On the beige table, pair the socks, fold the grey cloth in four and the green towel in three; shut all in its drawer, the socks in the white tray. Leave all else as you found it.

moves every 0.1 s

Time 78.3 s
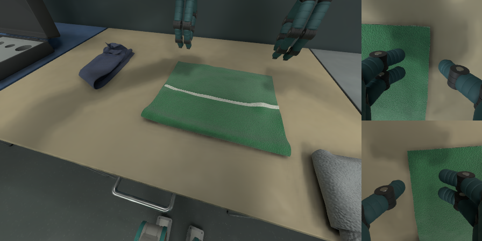C554 R560535328498600493468493405038t500472646i512527646m488527646e594470265 L504535347500600496532504595038t500528646i512473647m488473646e442473308 E515554

R499517501500499500500 L497517499
R498524500 L496525498498499501500
R498525500500499500500 L497525498
R499522500 L498522498499499501500
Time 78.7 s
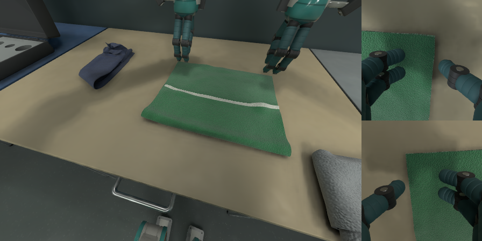C554 R559545328498600493470493405038t500472646i512527646m488527646e592475265 L503545346498600494530507595038t500528646i512473647m488473646e443478307 E515554

R500518500 L499519499
R500517500 L500516500
R499516500t500505500i500497500m500496500 L500515500t500496500i500504500m500504500
R500509499i500496500 L499509499t500495500i500505500m500505500
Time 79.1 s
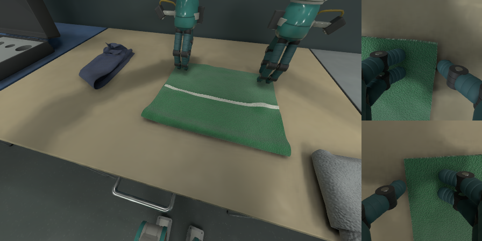C554 R559552328498600493470493405034t500474646i512526646m488525646e590479265 L503551346498600494530506595034t500526645i512475647m488475646e444481306 E515554

R500503498t500505500i500496500m500495500 L498506496t500496500i500505500
R499501497t500505500i500496500m500495500 L498506495t500495500i500505500m500505500
R499500497t500505500i500496500m500496500 L498506495i500505500m500505500
R499500497t500505500i500496500m500496500 L498506495t500495500i500505500m500505500
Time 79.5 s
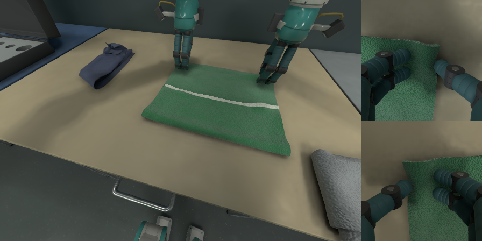C554 R559553327498600493470493405022t500480646i512521646m488520646e591479264 L503551345498600495530506595025t500523645i512480646m488480646e443481306 E515554

R499501498t500505500i500496501m500496501 L497506495t500496500i500504500m500505500
R500501498t500505500i500496501m500496501 L497506495t500496500i500504500m500504500
R499500497t500505500i500496500m500495500 L497506495t500496500i500504500m500504500
R499501497t500505500i500495500m500494500 L498506495t500496501i500503501m500504501
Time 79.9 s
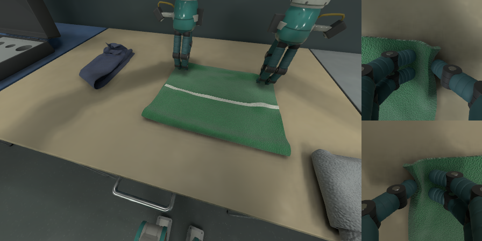C554 R558552325498600493470493405011t500486646i512515646m488514647e592479264 L502551344498600494530506595016t500519645i512486646m488486646e441481306 E515554

R499501497t500505500i500495500m500495500 L498506495i500503501m500503501
Rt500505500m500495500 L497506495t500496501i500503501m500504501
R500501498t500506500i500496501m500495500 L497507495t500495500i500504501m500504501
R499501497t500506500i500496501m500494500 L497507495t500494500i500504501m500504501
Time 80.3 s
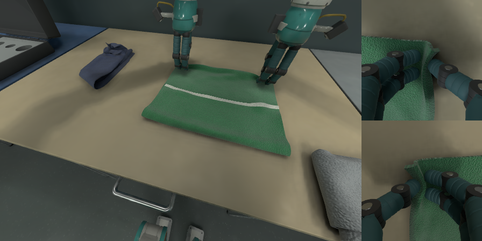C554 R558552324498600493470493405003t500490647i512511647m488510647e593480263 L502551342498600495530506595007t500515646i512491646m488491647e440481306 E515554

R499502497t500505499i500495500m500494500 L497507495t500494500i500504501m500505500
R500502498t500502498i500494499m500493499 Lt500496499i500504500m500505500
Ri500493499m500492499 Lt500499499i500505500m500506500
Rt500503498i500493499m500497499 Li500506500m500506500
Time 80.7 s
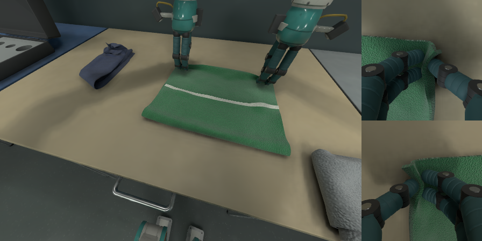C554 R558552323498600493470493405002t500488647i512507647m488506648e594480263 L502551342498600494530506595004t500517646i512495647m488495647e439481307 E515554

R500501499i500493499 L498506498t500497499i500503500m500502499
R499493495i500497499m500496498 L497498494t500487496i500506497m500507497
R498484490t500513495i500492496m500490496 L496489490t500479491i500511493m500512493
R496476488501499500500t500520490i500486493m500484493 L495480488t500474487i500516490m500517490
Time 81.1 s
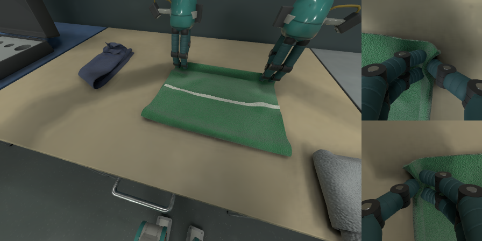C554 R557547320498600493470493405000t500489646i512505647m488505647e596478261 L501547338498600494530507595000t500514646i512497646m488497646e437480306 E515554

R496477488t500525486i500482490m500480490e511485495 L495477488m500517491
R498487492 L497486492500500500500i500515492
hold
hold
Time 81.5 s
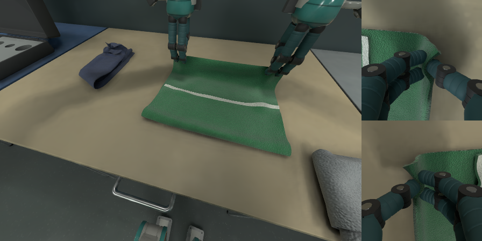C554 R556542318498600494470494405000t500490646i512504646m488504647e599474260 L500542336498600494530506595000t500514646i512497646m488497646e433478307 E515554

L500501500
hold
R500500498 L499500498
R498494491 L497494492
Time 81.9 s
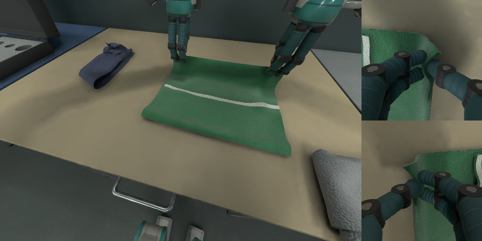C554 R556542317498600494470494405000t500490646i512504646m488504647e599474260 L499542335498600494530506595000t500514646i512497646m488497646e433478307 E515554

R495487483501500500500 L495487484501500500500
R492480474 L493480475
R490478467501500499500 L490478468501500499500
R489483463501500499500 L489483464501500499500
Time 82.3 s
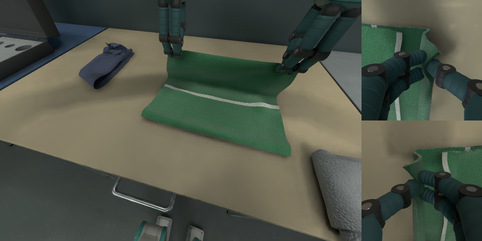C554 R552533305499600497470497405000t500490646i512504646m488504647e605470256 L496533323499600497530503595000t500514646i512497646m488497646e425475307 E515554

R489491462501500500500 L488491462501500500500
R490502463 L489502464501500500500
R490511465501500500500 L489511466
R490518467 L490517468500500500500
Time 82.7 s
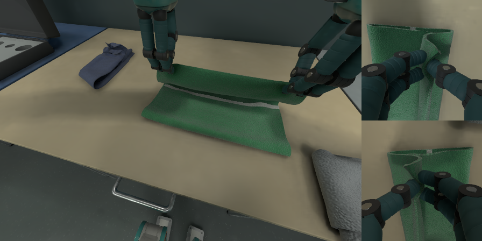C554 R547535289499600499470499404000t500490646i512504646m488504647e610471250 L491535308500600499530501595000t500514646i512498646m488497646e417476305 E515554

R491519471500501499500 L491518471
R493518477500500499500 L493518477501500500500
R495517483 L495517483
R496517487500500500500 L496517487
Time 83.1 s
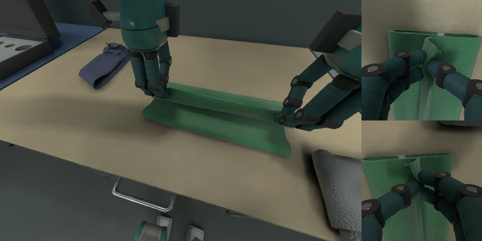C554 R544542280500600500470500405000t500490646i512504646m488504647e611476248 L488542299500600500530500595000t500514646i512498646m488497646e413481303 E515554

R497516489i500484492m500482491 L497515489t500477488
R498510492t500514492i500493495m500491494 L497510492500500500500t500485493i500506496m500507495
R499503495t500496498i500510499m500509499 L498503496t500502498i500489500m500490499
R499500496t500484499i500521500m500516499 L499500497t500513500i500483501m500483500
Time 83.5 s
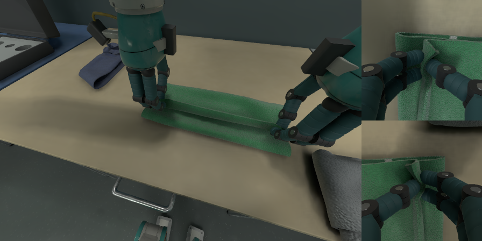C554 R543545277500600500470500405003t500488644i512509645m488508646e611479247 L487546296500600500530500595005t500514644i512492645m488492645e412483302 E515554

R499500497t500481500i500521501m500520500 L499500497t500516501i500479501m500479501
R499501497t500485501i500516501m500518501 L499501497t500513501i500483501m500483501
R499501497t500494501i500507501m500510501 L499501497t500505500i500490500m500491500
R499500497i500502500 L499500496i500496500m500497500
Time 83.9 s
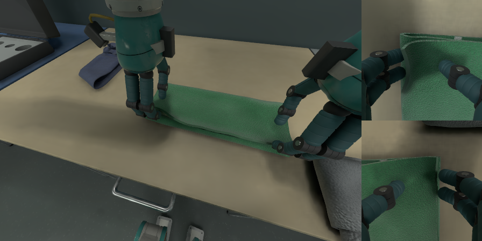C554 R543546276500600500470500405038t500471646i512527647m488527647e611479247 L487546294500600500530500595038t500529646i512473647m488473646e412484302 E515554

R499500497m500501500 L499500496
R499500496 L499500497
R499500496 L499500497
hold
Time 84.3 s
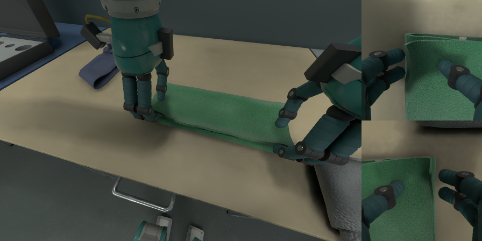C554 R543545274500600500470500405038t500471646i512527647m488527647e612479246 L486546293500600500530500595038t500528645i512473647m488473646e412484302 E515554

hold
hold
R497500492 L498500492
R495500484 L495500483
R494500480 L493500479
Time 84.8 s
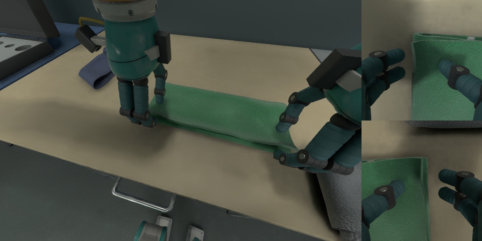C554 R541545271500600500470500405038t500471646i512527647m488527647e612480246 L485546289500600500530500595038t500528645i512473647m488473646e411484301 E515554

R494498479 L493498479
R494494481 L494493481e498497501
R496488486500501500500t500498500i500503500m500503500 L495487485499498499500
R499480497501507501500 L493481493496491496500t500496499i500503499m500503499
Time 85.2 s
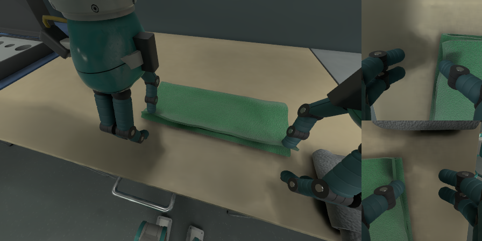C554 R539542263500600500470500405039t500471646i512528647m488528647e612480246 L482542281501600500529500596038t500528645i512473647m488473646e409484301 E515554

R503475510503514501500 L491478501493483493500t500499500i500501500m500500501
R507476524504523502500 L488481506490477491500t500497500i500502500m500502500
R509481533504529503500 L487486508488473489500t500501500i500500501m500500501
R511486536505532503500 L487490509488471488500t500501500
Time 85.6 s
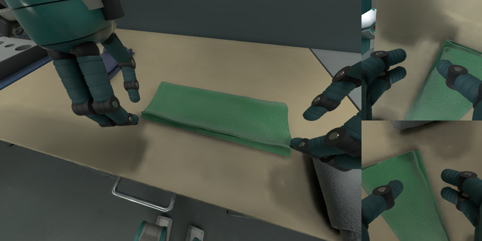C554 R542533272498600506441503419043t500470646i512530647m488530647e614474245 L478534283516598489497512599034t500526645i512475647m488474647e394479295 E515554

R511491536506532503500 L487492509489471487500
R511494537506533503500 L486494508488471487500
R510496536506532503500 L486496508488472488500m500500499
R510495536506532503500 L486498509488471488500
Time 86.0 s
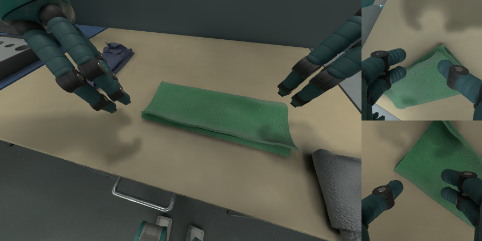C554 R547529288499599515409505458043t500470646i512530647m488530647e614474245 L473531286540590483460533585036t500527645i512474647m488474647e376474281 E515554

R511494536506532503500e495498507 L487499508489471488500e471479467
R511492536506532503500 L487500507489471488500
R510491536506532503500 L486501507488471487500
R508492531505528502500 L486501507488471487500
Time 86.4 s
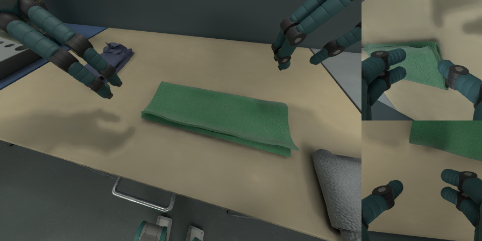C554 R552526304503597522400502506043t500470646i512530647m488530647e611474249 L467531290562578491437556553036t500527645i512474647m488474646e364465267 E515554

R507493525504522502500 L487501507489472488500
R504496514503512501500 L488501507489471488500
R502499504 L488501506489471487500
L488501505488471487500
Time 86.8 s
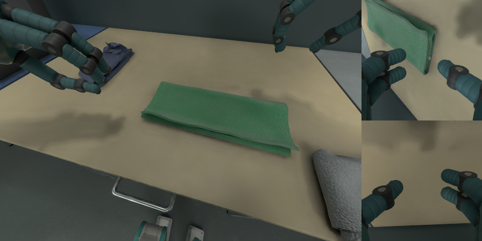C554 R554524311507597525404500526043t500470646i512530647m488530647e609474251 L462531293575565508434574512036t500527645i512474647m488474646e360456258 E515554

R500500499500500500500 L488501506489472488500
L488501507489471488500
L488501507488471488500
L489501506488471488500
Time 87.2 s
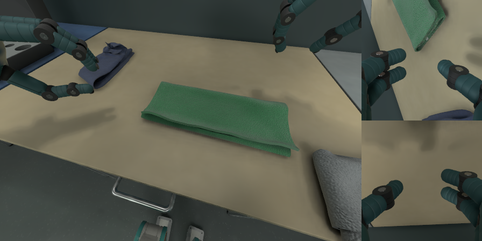C554 R554524311507597525404500526043t500470646i512530647m488530647e609474251 L457531297578555531453583472036t500527645i512474647m488474646e357454251 E515554

L489501505489472488500
L490501505490475489500e497506491
L492501504492479491500e498504496
L496500503496488495500e499503498
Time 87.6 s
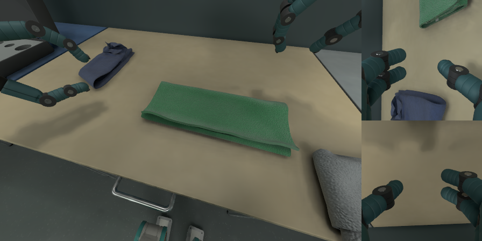C554 R554524311507597525404500526043t500470646i512530647m488530647e609474251 L452531300570549552482582446036t500527645i512474647m488474646e356457247 E515554

Le499502498
hold
hold
B499500500
B494497500
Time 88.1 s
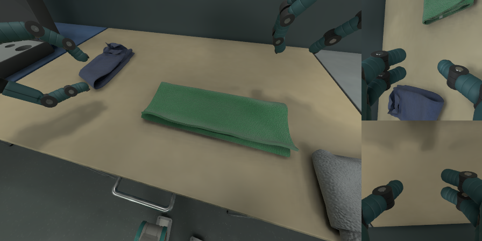C554 R554525311507597525404500526043t500470646i512530647m488530647e609474251 L452531300569549553485582445036t500527645i512474647m488474646e356458246 E515554

B483493500
B471488500
B460483500
R500498497 B451479500
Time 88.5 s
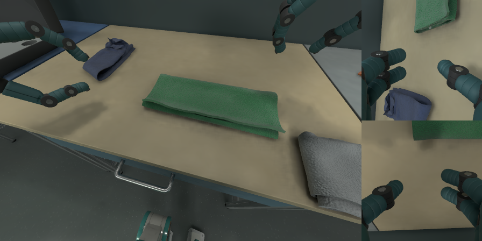C554 R554525311507597525404500526043t500470646i512530647m488530647e609474251 L452531300569549553485582445036t500527645i512474647m488474646e356458246 E515554

B446477500
B443476500
B443476500
B445477500
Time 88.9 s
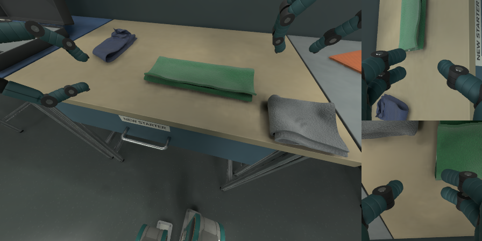C554 R554525311507597525404500526043t500470646i512530647m488530647e609474251 L452531300569549553485582445036t500527645i512474647m488474646e356458246 E515554

B451480499
B459483499
B469487500
B481492500
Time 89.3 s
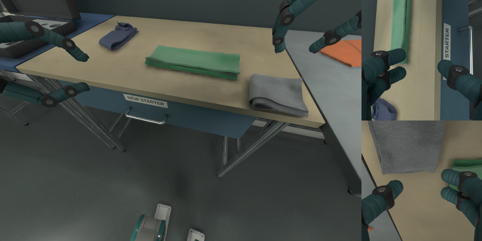C554 R554524311507596525403500526043t500470646i512530647m488530647e609474252 L452531300569548554485582445036t500527645i512474647m488474646e355458247 E515554

hold
L499501503499500500500
hold
hold
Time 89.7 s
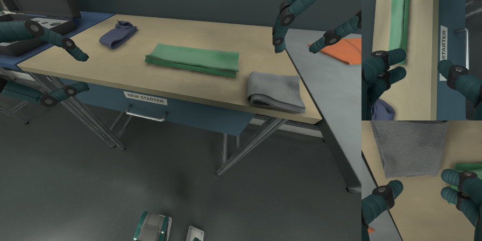C554 R554525311507597525404500526043t500470646i512530647m488530647e609474251 L452531300569549553485582444036t500527645i512474647m488474646e356457246 E515554

hold
hold
L500501500
hold
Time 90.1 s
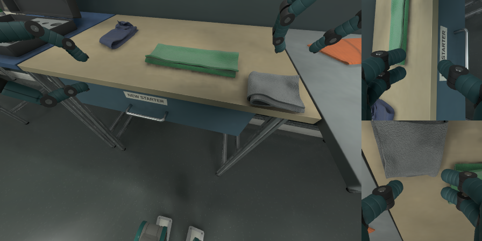C554 R554525311507597525404500526043t500470646i512530647m488530647e609474251 L452531300569549553485582445036t500527645i512474647m488474646e356457246 E515554

hold
hold
L500511501
L501524503
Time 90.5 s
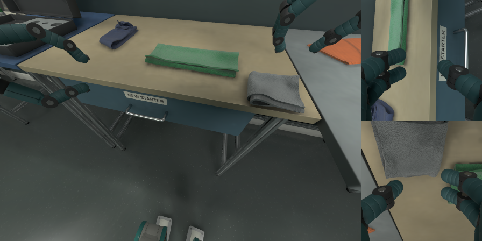C554 R554525311507597525404500526043t500470646i512530647m488530647e609474251 L452533300569549553485582445036t500527645i512474647m488474646e355460246 E515554

L503535504
L504543504
L504548504
L504549504
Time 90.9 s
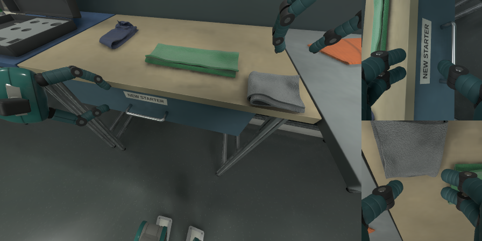C554 R554525311507597525404500526043t500470646i512530647m488530647e609474251 L453551302569548553485582445036t500527645i512474647m488474646e357481243 E515554

L504547505e512544493
L504541506e514538495
L504533508
L505524509500499500500
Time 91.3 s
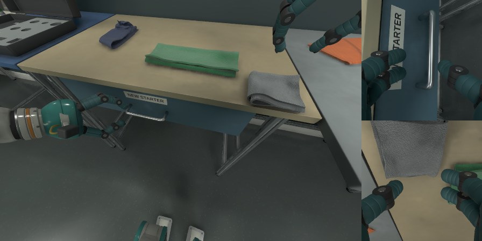C554 R554524311507597525404500526043t500470646i512530647m488530647e609474251 L456569305569548553485582445036t500527645i512474647m488474646e363499240 E515554

L505518511
L505516512
L505514514
L505513514
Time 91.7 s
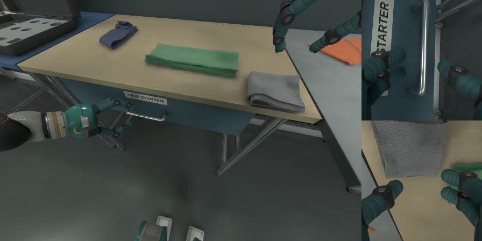C554 R554524311507597525404500526043t500470646i512530647m488530647e609474251 L458576310569548554485582445036t500527645i512474647m488474646e367506241 E515554

L505513514
L505512512
L503507507
hold
